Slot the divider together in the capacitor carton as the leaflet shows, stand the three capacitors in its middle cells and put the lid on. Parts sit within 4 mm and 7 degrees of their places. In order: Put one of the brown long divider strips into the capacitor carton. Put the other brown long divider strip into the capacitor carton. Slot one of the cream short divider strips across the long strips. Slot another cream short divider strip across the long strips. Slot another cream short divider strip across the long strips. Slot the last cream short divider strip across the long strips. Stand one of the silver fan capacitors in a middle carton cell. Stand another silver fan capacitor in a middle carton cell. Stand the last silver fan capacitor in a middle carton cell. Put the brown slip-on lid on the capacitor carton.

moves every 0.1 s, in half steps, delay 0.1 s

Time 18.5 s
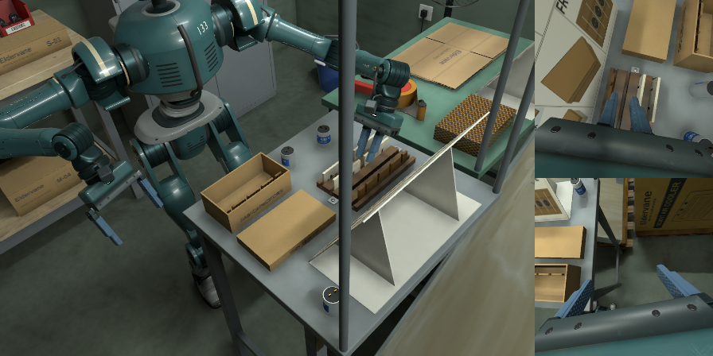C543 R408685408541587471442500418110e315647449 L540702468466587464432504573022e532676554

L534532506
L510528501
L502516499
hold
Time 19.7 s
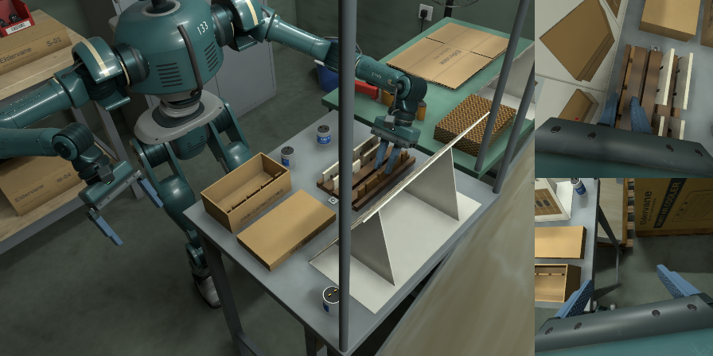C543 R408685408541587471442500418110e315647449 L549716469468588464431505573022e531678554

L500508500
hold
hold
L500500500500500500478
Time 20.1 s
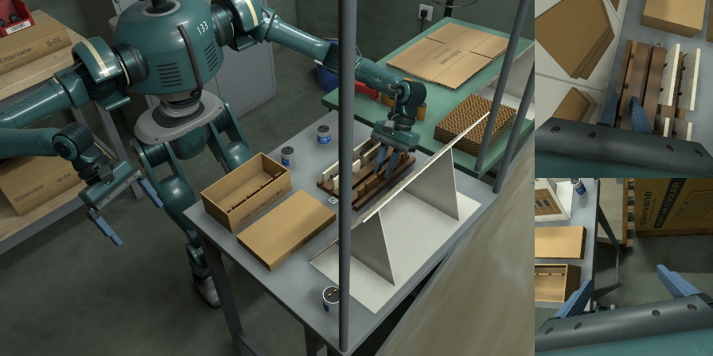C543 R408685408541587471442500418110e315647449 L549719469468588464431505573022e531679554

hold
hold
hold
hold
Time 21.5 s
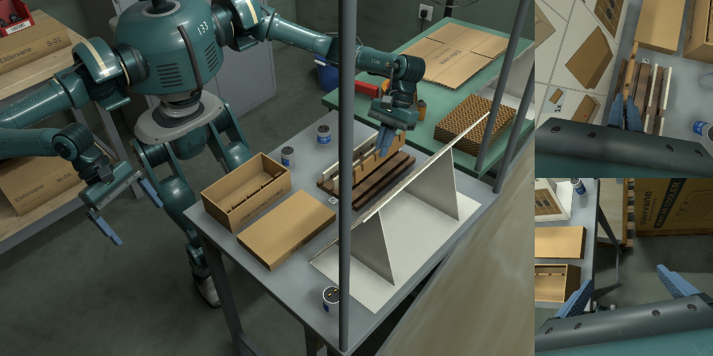C543 R408685408541587471442500418110e315648449 L545700469469588464431505573005e533674554

L403476497502500501500
L395492496502500501500
L392498498
L390500497503500503500
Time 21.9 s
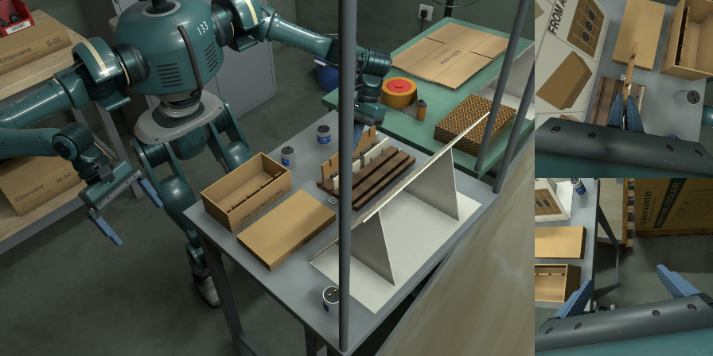C543 R408685408541587471442500418110e315648449 L524695468469588465431505572005e532676555

L391500495
L391500495502502501500e483522474
L393500496502502501500e480522469
L393500496e479518465
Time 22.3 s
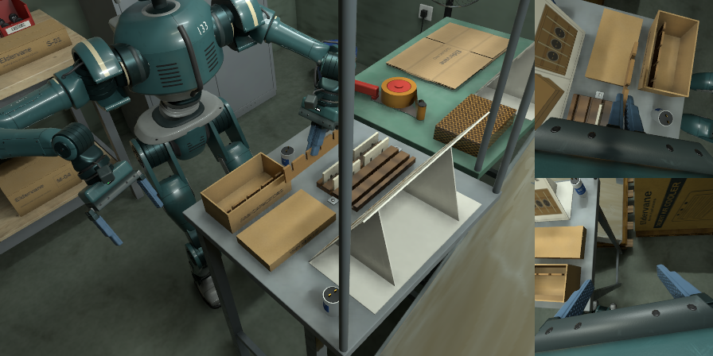C543 R408685408541587471442500418110e315648449 L501695468469589466431503573005e530681552

L393498496502500501500e477514458
L390498497504500501500
L390498497
L393500496
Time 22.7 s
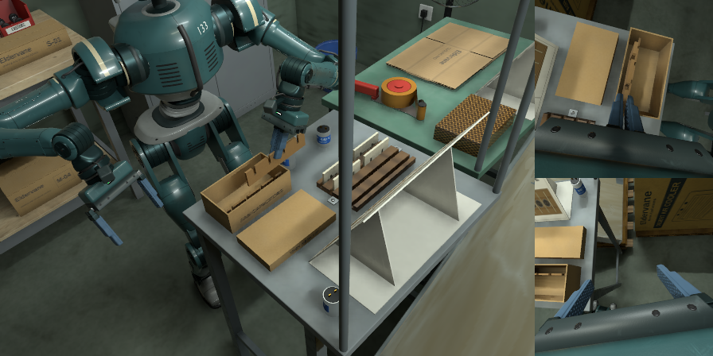C543 R408685408541587471442500418110e315647449 L478695467468589468431501573005e525684544

L397502497502500501500
L415510498
L438520499
L467524499
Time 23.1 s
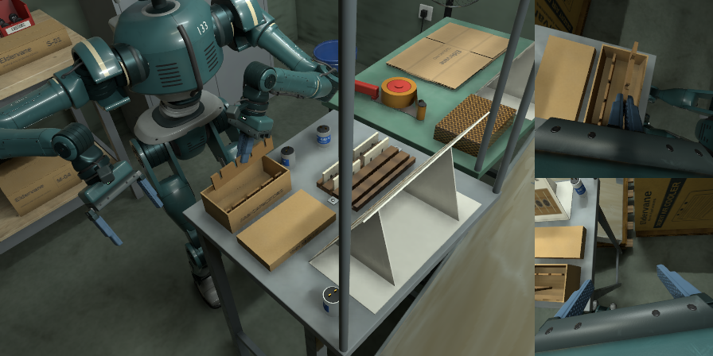C543 R408685408541587471442500418110e315647449 L458696467468590469431501572005e517686533

L490518499
L500510500
hold
hold
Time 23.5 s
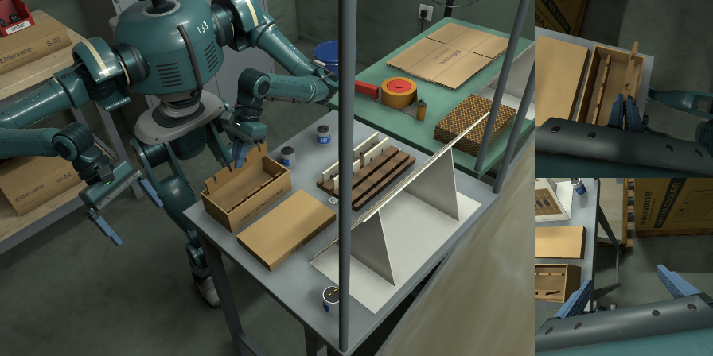C543 R408685408541587471442500418110e315647449 L456699466468590469431500573005e515688532

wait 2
L502506501502502501500
L502510501
L500512500502500501500
L499512498
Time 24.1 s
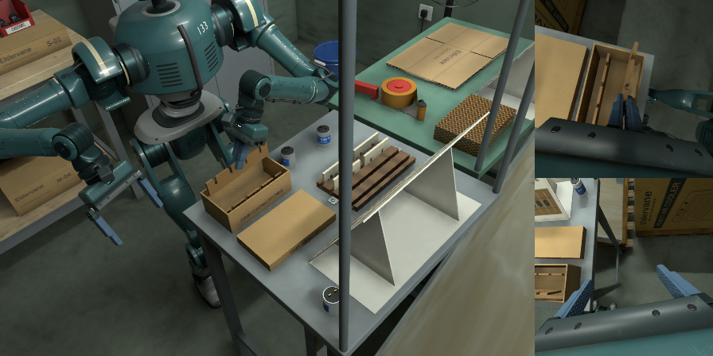C543 R408685408541587471442500418110e315647449 L456701467468590470432500573005e515688533

L497510497
L497506497
L499506498498500501500
L500508500497500503500
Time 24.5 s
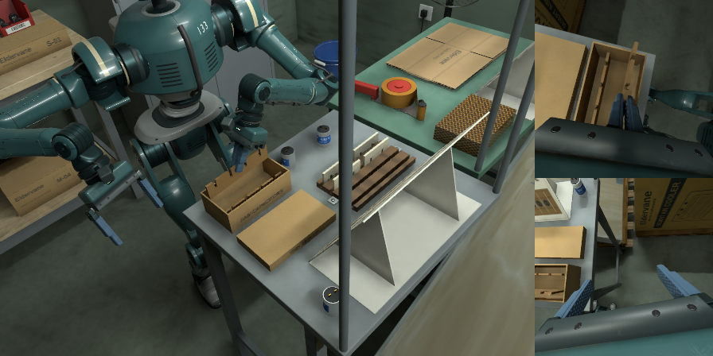C543 R408685408541587471442500418110e315647449 L455703466468590470432499573005e515689533

L501512502497500503500
L501518502497500503500
L500528500
L500536500e492522519
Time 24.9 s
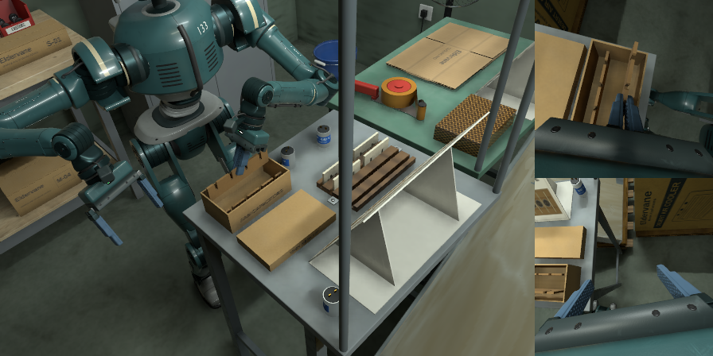C543 R408685408541587471442500418110e315647449 L455706466465588468432499573005e515691536

L500542500
L500542500
L502540501
L502536501
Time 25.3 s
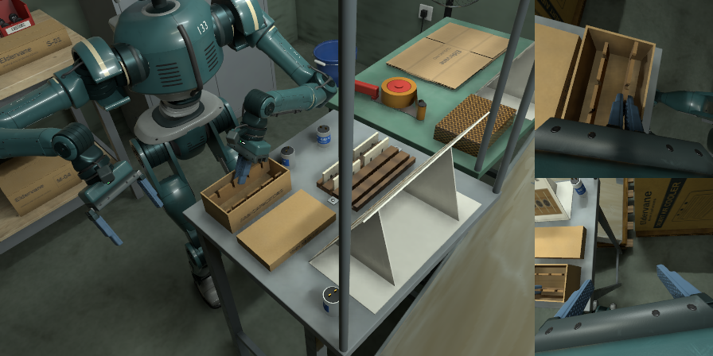C543 R408685408541587471442500418110e315647449 L456715466465588469432499573005e514695540

L500526500
L500516500
hold
L500504500500500500500
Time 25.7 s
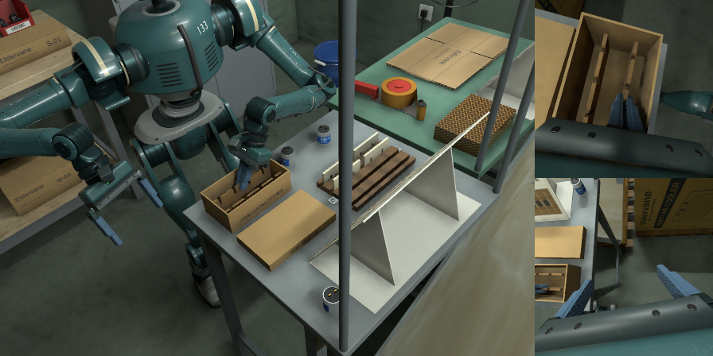C543 R408685408541587471442500418110e315647449 L456719466465588468432499573005e514697542

hold
hold
L500502500501500498510
L500502500501500498508
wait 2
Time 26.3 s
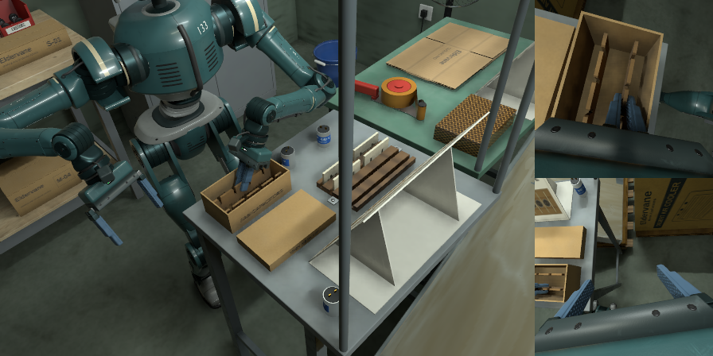C543 R408685408541587471442500418110e315647449 L456720466465588468432500573013e514697543

hold
hold
L500478500
L500454500
L502432501
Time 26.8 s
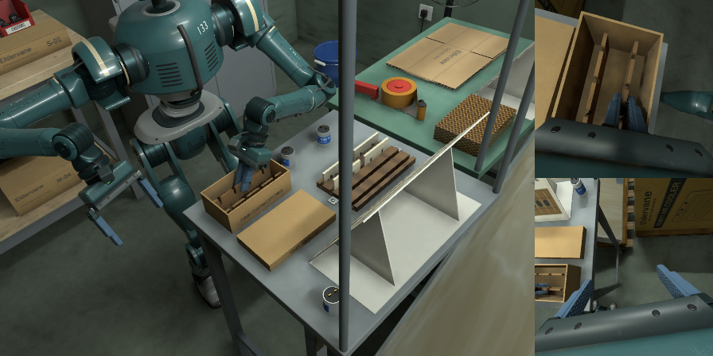C543 R408685408541587471442500418110e315647449 L456718466466588468432500573013e514697542

L510424503
L540438507
L573462513502500501509
L595484517e537486551
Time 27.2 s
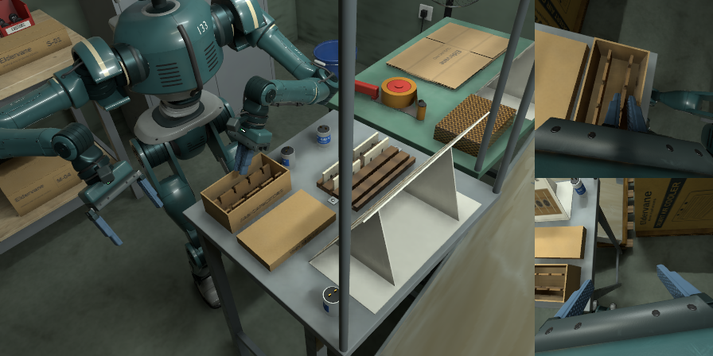C543 R408685408541587471442500418110e315647449 L459704467466588468432500573013e517690538

L601496519499500502500e535492560
L601502519e531490563
L603502520e529484558
L603502520e524482553
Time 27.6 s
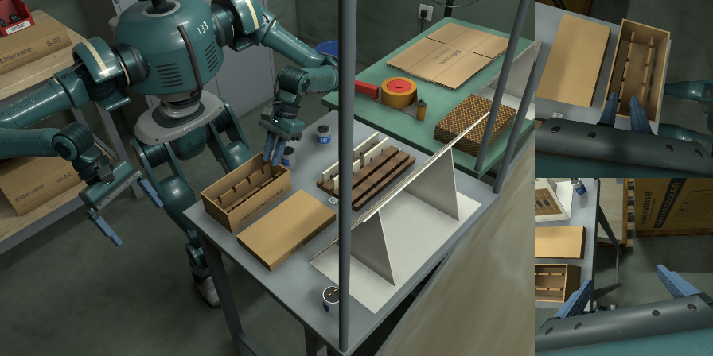C543 R408685408541587471442500418110e315647449 L480702471465588468432499573022e525688550

L603502520e521484550
L601502519
L600502521
L598506520
